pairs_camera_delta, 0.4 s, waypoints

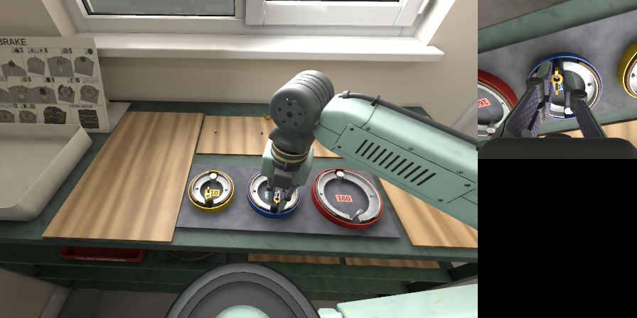R 87 86 469, 0 67 74, -95 -22 20, 13. Base. Camera 493, 0 -67 -74

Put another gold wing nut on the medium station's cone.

position x=+0 y=+5 z=+6 rotation rx=+0.0 ry=+1.0 rz=+1.1 grip=-13 | base forward=+0 left=+0 turn_left=+0.0
